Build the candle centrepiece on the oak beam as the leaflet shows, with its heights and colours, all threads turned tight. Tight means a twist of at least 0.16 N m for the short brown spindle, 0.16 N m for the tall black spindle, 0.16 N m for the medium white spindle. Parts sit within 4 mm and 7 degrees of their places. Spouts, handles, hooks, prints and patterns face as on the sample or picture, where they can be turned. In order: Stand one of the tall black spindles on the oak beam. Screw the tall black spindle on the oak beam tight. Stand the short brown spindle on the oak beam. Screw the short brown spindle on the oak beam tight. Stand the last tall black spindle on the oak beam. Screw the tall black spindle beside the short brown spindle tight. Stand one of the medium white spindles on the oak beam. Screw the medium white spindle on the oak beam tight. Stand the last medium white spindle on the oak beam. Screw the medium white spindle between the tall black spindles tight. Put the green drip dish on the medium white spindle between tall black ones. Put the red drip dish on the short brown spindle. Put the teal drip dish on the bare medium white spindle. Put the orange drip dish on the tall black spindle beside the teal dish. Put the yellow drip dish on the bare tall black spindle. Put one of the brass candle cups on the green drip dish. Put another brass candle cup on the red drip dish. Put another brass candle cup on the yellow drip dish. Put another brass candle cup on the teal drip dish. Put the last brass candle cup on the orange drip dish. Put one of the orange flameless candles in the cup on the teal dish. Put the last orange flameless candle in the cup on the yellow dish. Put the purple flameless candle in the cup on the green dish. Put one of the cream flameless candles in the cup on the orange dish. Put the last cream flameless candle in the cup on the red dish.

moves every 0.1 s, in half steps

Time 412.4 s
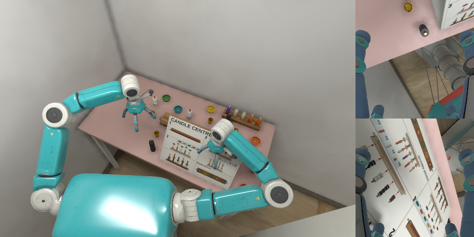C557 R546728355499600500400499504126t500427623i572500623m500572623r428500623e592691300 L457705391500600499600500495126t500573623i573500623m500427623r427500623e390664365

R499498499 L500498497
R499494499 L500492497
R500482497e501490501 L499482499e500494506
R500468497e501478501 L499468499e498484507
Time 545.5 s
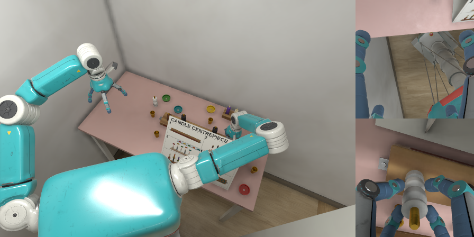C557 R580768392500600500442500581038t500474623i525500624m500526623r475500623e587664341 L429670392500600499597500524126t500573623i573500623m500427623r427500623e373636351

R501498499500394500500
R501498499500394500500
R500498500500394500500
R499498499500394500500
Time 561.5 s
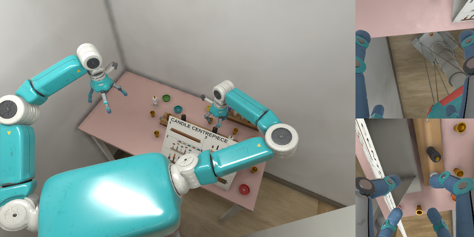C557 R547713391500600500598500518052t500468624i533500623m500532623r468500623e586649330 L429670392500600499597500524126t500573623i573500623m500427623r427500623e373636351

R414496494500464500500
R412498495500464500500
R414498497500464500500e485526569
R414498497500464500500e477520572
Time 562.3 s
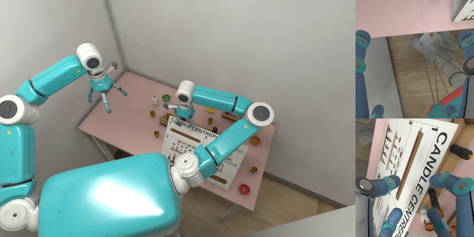C557 R511713389500600500577500564052t500468624i533500623m500532623r468500623e576659361 L429670392500600499597500524126t500573623i573500623m500427623r427500623e373636351

R442498496501476501500
R467496496500488500500
hold
hold
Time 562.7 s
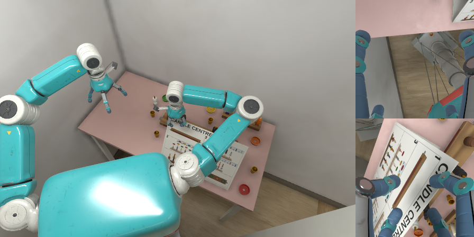C557 R501712389501600500567499574052t500468624i533500623m500532623r468500623e570661368 L429670392500600499597500524126t500573623i573500623m500427623r427500623e373636351

hold
hold
Re500480494
Re498464490
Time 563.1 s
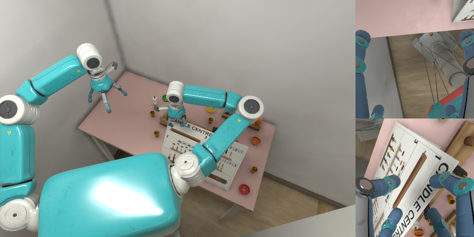C557 R501713389501600500567500574052t500468624i533500623m500532623r468500623e570659367 L429670392500600499597500524126t500573623i573500623m500427623r427500623e373636351

Re497460489
Re496462490
Re496462490
R499498499e494464492
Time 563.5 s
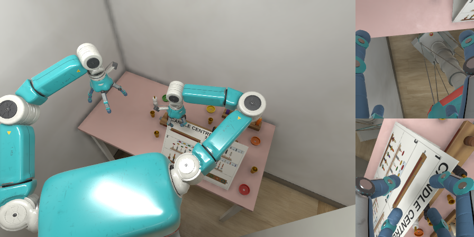C557 R501712389501600500567499574052t500468624i533500623m500532623r468500623e569651365 L429670392500600499597500524126t500573623i573500623m500427623r427500623e373636351

Re491464492
R500498497499500501500e491464489
Re491466489
Re489466492
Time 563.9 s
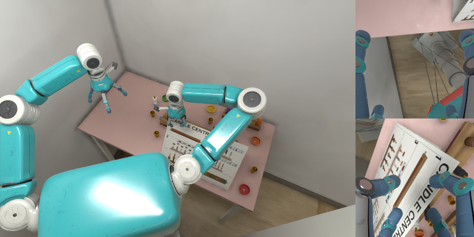C557 R501713389500600500567500574052t500468624i533500623m500532623r468500623e567643363 L429670392500600499597500524126t500573623i573500623m500427623r427500623e373636351

R499498499e486464492
Re484462490
Re484464490
Re482462490
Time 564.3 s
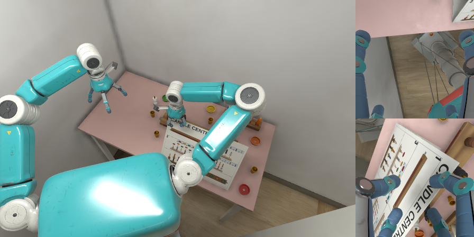C557 R501713389500600500567500574052t500468624i533500623m500532623r468500623e564635361 L429670392500600499597500524126t500573623i573500623m500427623r427500623e373636351

R500498497e477460489
Re474458489
Re470456488
Re466454486
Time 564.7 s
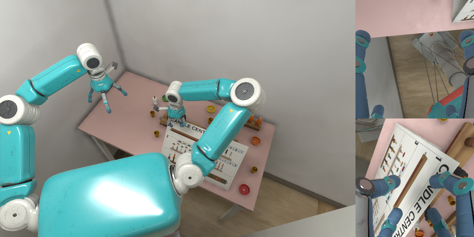C557 R501713389500600500567500574052t500468624i533500623m500532623r468500623e558626358 L429670392500600499597500524126t500573623i573500623m500427623r427500623e373636351

Re466458486
hold
hold
hold
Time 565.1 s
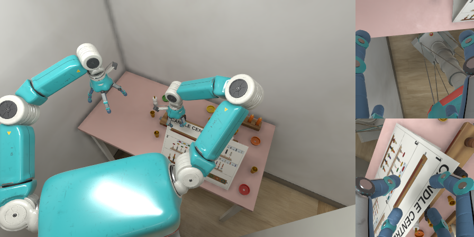C557 R501712389501600500567500574052t500468624i533500623m500532623r468500623e554621357 L429670392500600499597500524126t500573623i573500623m500427623r427500623e373637351

B502500498
B509500487
B519499468
L501500504 B528498451
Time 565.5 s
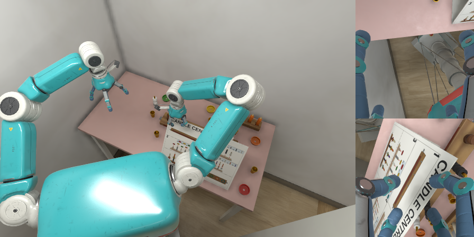C557 R503712390501600500569499573052t500468624i533500623m500532623r468500623e556621357 L430670394500600500598500522126t500573623i573500623m500427623r427500623e375637358

B533498444
L503498503 B533497447
B528496460
B517494486
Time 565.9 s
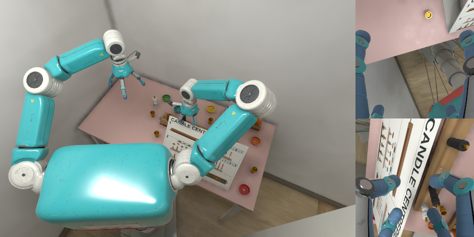C557 R517713393501600500582500558052t500468624i533500623m500532623r468500623e562621349 L448670411500600499600500502126t500573623i573500623m500427623r427500623e385637383

L498496496 B506493505
B501492502
R496494491502500501500 B500493487
R501498498 B499493475
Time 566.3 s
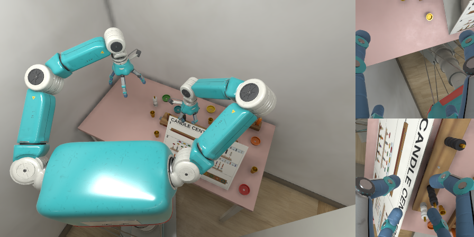C557 R517712394500600500582500557052t500468624i533500623m500532623r468500623e562621351 L447670413500600499600500502126t500573623i573500623m500427623r427500623e384636385

R504500500 B498492465
B498492457
L500498496 B498490451
B498488446
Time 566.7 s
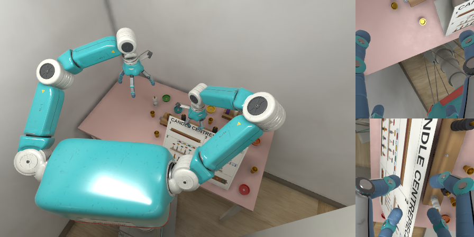C557 R526712385500600500588500547052t500468624i533500623m500532623r468500623e566621337 L459670412500600499599500490126t500573623i573500623m500427623r427500623e393637392

L504498502 B497487440
B497485436
R501498498 B497483431
B498480431
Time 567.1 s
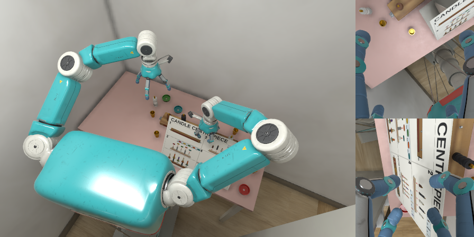C557 R538712368500600500596500528052t500468624i533500623m500532623r468500623e567621313 L478670408500600499595500470126t500573623i573500623m500427623r427500623e409637402

R502498500 B497477429
L502500500 B497475426
B497473424
B497470423
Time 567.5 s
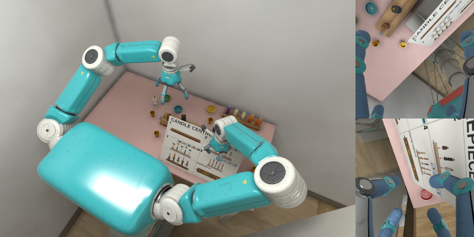C557 R547712346500600500600500505052t500468624i533500623m500532623r468500623e562621285 L498670399500600499586500448126t500573623i573500623m500427623r427500623e430637409

B498467425
B499465421
R500498498 B501462423
B502459432
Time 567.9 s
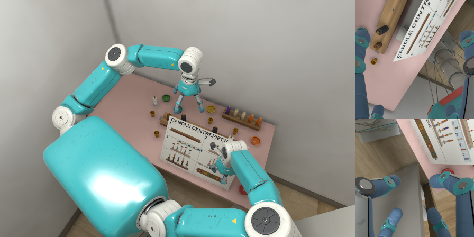C557 R551713323500600500598500482052t500468624i533500623m500532623r468500623e552621260 L515670386499600500572500430126t500573623i573500623m500427623r427500623e451637411

B503457432
L500498500 B505455434
B507453447
B507451464
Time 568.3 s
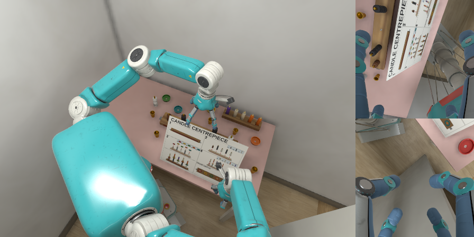C557 R550712302500600500593500463052t500468624i533500623m500532623r468500623e537621239 L528670371499600500556500417126t500573623i573500623m500427623r427500623e472637408

B506450474
B505448483
R500498500 L498496501 B504447492
B503446495
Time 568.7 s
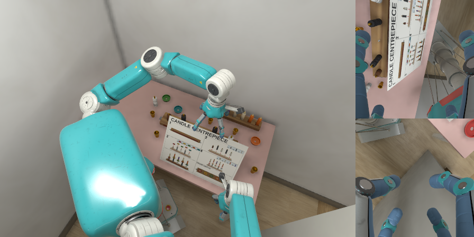C557 R550713292500600500588500452052t500468624i533500623m500532623r468500623e530621232 L536670363499600500546500411126t500573623i573500623m500427623r427500623e482637407

R496496500 B503445495
B502445498
hold
hold
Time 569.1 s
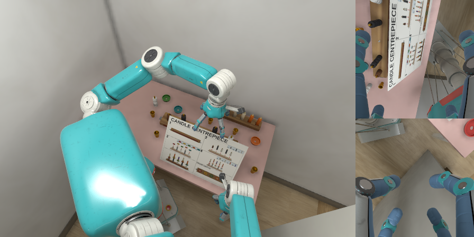C557 R550713292500600500588500452052t500468624i533500623m500532623r468500623e530621232 L536670363499600500546500411126t500573623i573500623m500427623r427500623e483636407

hold
hold
L498498497
hold
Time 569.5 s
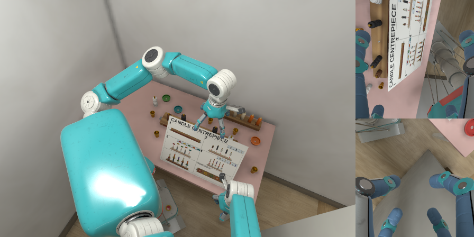C557 R549713291500600500587500451052t500468624i533500623m500532623r468500623e529621231 L536670362499600500545500411126t500573623i573500623m500427623r427500623e483637407

hold
hold
hold
B500500500 E502500
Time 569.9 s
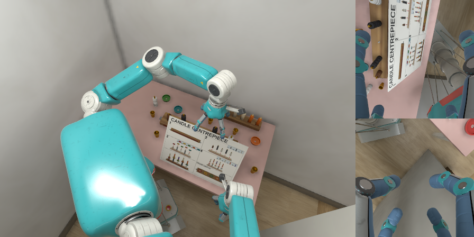C557 R549713290500600500587500451052t500468624i533500623m500532623r468500623e529621231 L536670362499600500545500410126t500573623i573500623m500427623r427500623e484637407

E514499
E537497
R494496499 L494494499 E566494
L497496502 E596491
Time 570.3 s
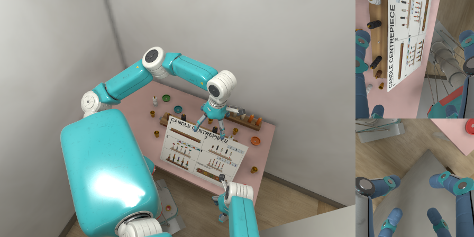C557 R549713290500600500587500450052t500468624i533500623m500532623r468500623e528621231 L536670361499600500544500410126t500573623i573500623m500427623r427500623e484637407

E622488
E643486
L497498496 E658485
R496496496 E666484
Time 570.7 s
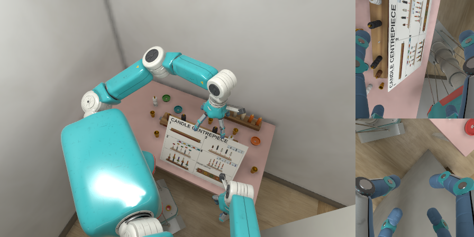C557 R549713291500600500587500451052t500468624i533500623m500532623r468500623e529621231 L536670362499600500545500411126t500573623i573500623m500427623r427500623e484637407

L498498498 E666484
E659485
E645486
E624488
